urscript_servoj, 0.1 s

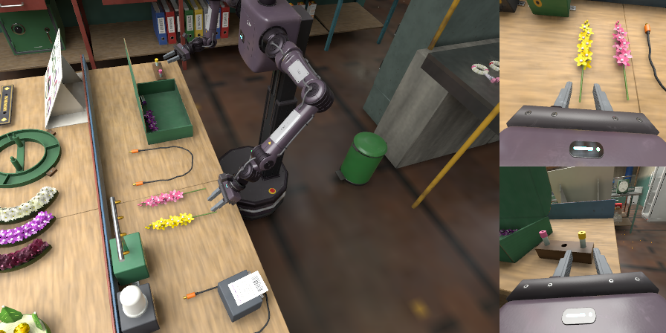R joints 33 76 -117 81 72 8 -94, 421 -452 58, 95 26 -18, 26 -96 0, 40. L joints 41 95 -85 88 -3 9 -91, 461 590 77, 68 -2 -74, -3 -100 0, 40. Torso joints 833. Base. Camera 680 1289 1187, -29 -57 -76, -93 35 9
servoj([0.5808, 1.3254, -2.0390, 1.4076, 1.2619, 0.1402, -1.6367]) # right
rq_move(162) # right
servoj([0.7226, 1.6625, -1.4916, 1.5279, -0.0574, 0.1537, -1.5917]) # left
rq_move(162) # left
set_torso([0.833])
set_base([0.000, 0.000, 0.0000])

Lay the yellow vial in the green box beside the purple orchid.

servoj([0.5874, 1.3206, -2.0344, 1.4062, 1.2500, 0.1365, -1.6395]) # right
servoj([0.7234, 1.6434, -1.4868, 1.5075, -0.0682, 0.1575, -1.5982]) # left
set_base([0.000, 0.000, 0.0001])
